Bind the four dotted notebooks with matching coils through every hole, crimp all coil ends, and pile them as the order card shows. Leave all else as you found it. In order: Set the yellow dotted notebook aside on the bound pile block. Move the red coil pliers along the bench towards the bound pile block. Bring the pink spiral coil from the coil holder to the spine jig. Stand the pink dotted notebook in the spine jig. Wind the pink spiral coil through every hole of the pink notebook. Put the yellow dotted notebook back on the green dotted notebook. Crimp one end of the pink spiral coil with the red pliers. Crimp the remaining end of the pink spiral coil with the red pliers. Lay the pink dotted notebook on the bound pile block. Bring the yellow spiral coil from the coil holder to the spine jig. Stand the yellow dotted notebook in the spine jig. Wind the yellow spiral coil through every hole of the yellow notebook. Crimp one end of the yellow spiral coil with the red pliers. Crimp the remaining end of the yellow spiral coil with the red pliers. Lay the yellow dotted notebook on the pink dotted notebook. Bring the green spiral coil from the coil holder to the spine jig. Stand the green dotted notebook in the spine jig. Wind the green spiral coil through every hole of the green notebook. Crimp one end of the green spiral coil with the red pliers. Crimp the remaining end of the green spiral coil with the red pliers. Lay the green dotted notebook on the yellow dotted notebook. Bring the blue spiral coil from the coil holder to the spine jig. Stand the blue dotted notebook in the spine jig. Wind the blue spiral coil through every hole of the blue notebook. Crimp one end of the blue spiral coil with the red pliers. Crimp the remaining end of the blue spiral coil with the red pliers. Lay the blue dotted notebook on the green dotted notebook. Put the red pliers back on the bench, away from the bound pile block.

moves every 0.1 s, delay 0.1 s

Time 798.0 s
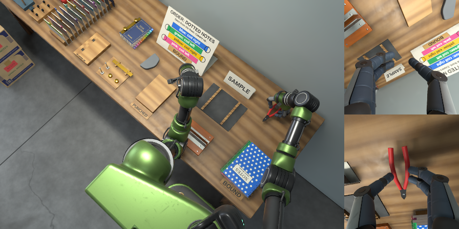C570 R622824375500600499566500425029t500475644i512522645m488521646e598776283 L517777391510596525476478594030t500524645i512477646m488477647e500805326

R499516499500500498500
hold
R500505498
hold
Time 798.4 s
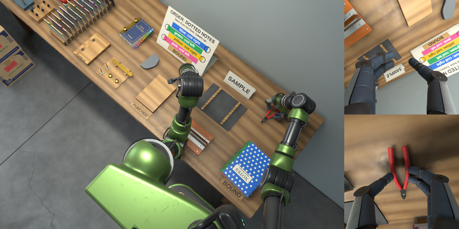C570 R622829375501600499566498425029t500475644i512522645m488521646e597777283 L517777391510596525476478594030t500524645i512477646m488477647e500805326

hold
R500499499
hold
hold
Rt500509498i500491497m500491497
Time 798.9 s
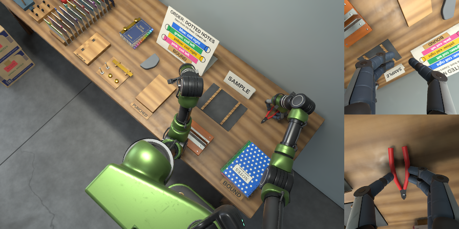C570 R622830375502600499566498425029t500475644i512522645m488521646e597777283 L517777391510596525476478594030t500524645i512477646m488477647e500805326

Rt500499500i500499500m500499500
Rt500499500i500501500m500501500
Rt500498500i500503500m500503500
Rt500498500i500504500m500504500
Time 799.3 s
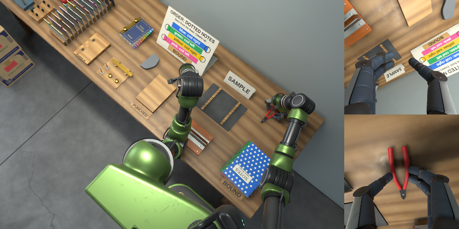C570 R622830375502600499566498425033t500472644i512523645m488522646e597777283 L517777391510596525476478594030t500524645i512477646m488477647e500805326

Rt500492500i500509500m500512500
Rt500481501i500520501m500522500
Rt500474500i500527500m500523500
Rt500475499i500526499m500516500
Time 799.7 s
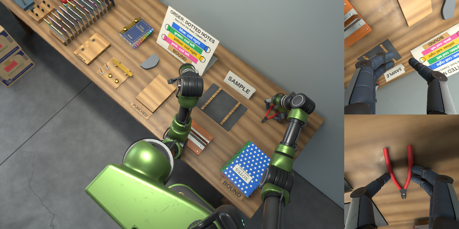C570 R622829375502600499566498425059t500460645i512537646m488537647e597777283 L517777391510596525476478594030t500524645i512477646m488477647e500805326

Rt500481498i500510500m500507500
Rt500501500i500499501
Rt500508501i500494501
Rt500510502
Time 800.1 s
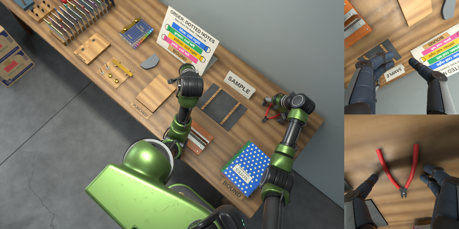C570 R622830375502600499566498425090t500443644i512552646m488548647e597777283 L517777391510596525476478594030t500524645i512477646m488477647e500805326

Rt500506501
hold
hold
R500499498499500500500t500502500
hold
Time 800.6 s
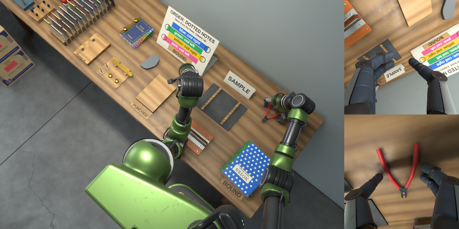C570 R622829375501600499566499425081t500450646i512549647m488548647e597777283 L517777391510596525476478594030t500524645i512477646m488477647e500805326

hold
R500500498500500500500
hold
hold
hold
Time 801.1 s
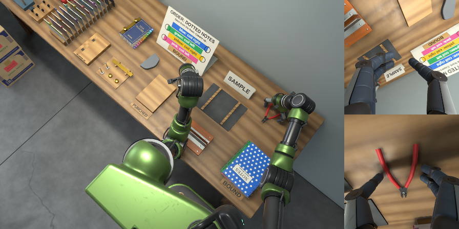C570 R622829375501600499566498425080t500451646i512549647m488548647e597776283 L517777391510596525476478594030t500524645i512477646m488477647e500805326

R500486499
R499472498
R497455497
R494447493t500499500
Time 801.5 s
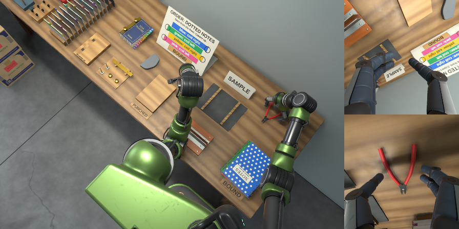C570 R622823375501600499566498425079t500452646i512549647m488548647e597776283 L517777391510596525476478594030t500524645i512477646m488477647e500805326

R490441488
R487438483
R485437481
R484438481
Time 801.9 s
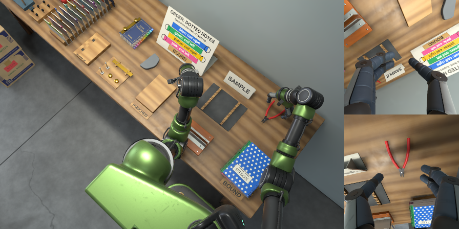C570 R618803370502600499566498425080t500451646i512549647m488548647e596777283 L517777391510596525476478594030t500524645i512477646m488477647e500805326

R486445483
R488455486
R493472490
hold
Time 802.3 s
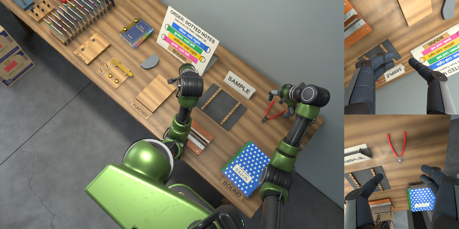C570 R614787366502600499566498425080t500451646i512549647m488548647e596775285 L517777391510596525476478594030t500524645i512477646m488477647e500805326

R499495498
hold
hold
hold
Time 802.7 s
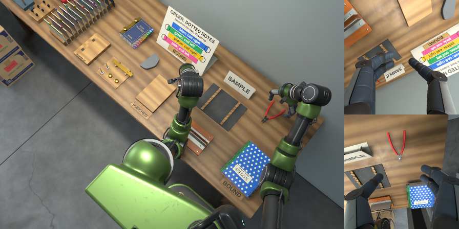C570 R614786365501600499566498425080t500451646i512549647m488548647e596775285 L517777391510596525476478594030t500524645i512477646m488477647e500805326

hold
hold
hold
hold
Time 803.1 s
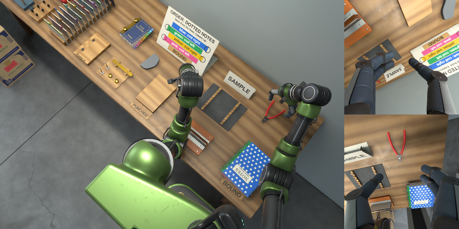C570 R614786365501600499566498425080t500451646i512549647m488548647e596775285 L517777391510596525476478594030t500524645i512477646m488477647e500805326

hold
R500499498
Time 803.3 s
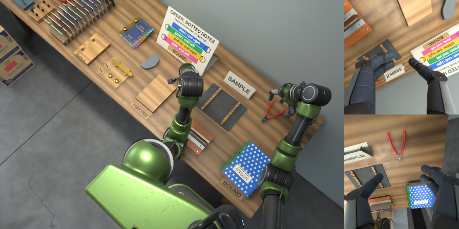C570 R614786365501600499566498425080t500451646i512549647m488548647e596775285 L517777391510596525476478594030t500524645i512477646m488477647e500805326

done
